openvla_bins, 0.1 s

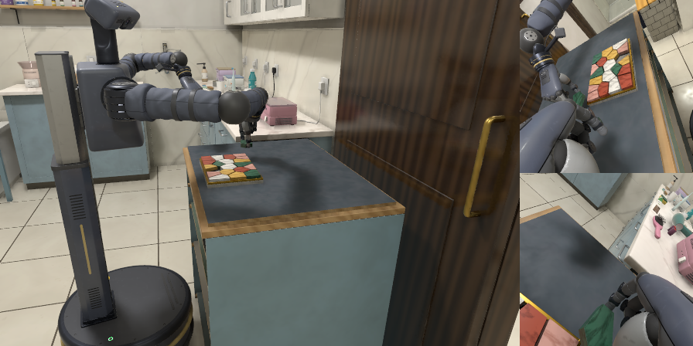R -58 -126 1465, -1 93 38, -35 -36 87, 35, tips 15 11 124, 14 78 125, 6 45 63, -10 42 56, -22 42 51. L -299 -274 1563, -1 93 36, -61 -29 73, 40, tips 15 -9 125, 15 -85 126, 7 -44 74, -10 -41 66, -21 -39 60. Base. Camera 1334, 1 -93 -36

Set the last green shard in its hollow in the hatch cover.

120 133 113 128 116 122 53 128 128 128 128 128 128 128 128 128 128 128 128 128 128 128 128 128 128 128 128 128 106 128 128 128 128 128 128 128 128 128 128 128 128 128 128 128 128 128 128
